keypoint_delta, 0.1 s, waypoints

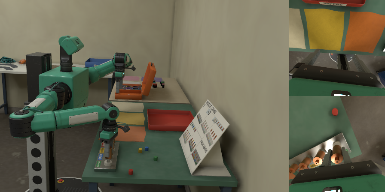R -138 633 1279, 0 100 0, -28 0 -96, 32. L -145 474 1919, 0 100 0, -10 0 -100, 110. Base. Camera 713, 1 26 97, 100 -5 0

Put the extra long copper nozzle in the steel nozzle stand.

R500510499491499472508499532 L500500501500500500500500500 B500500500
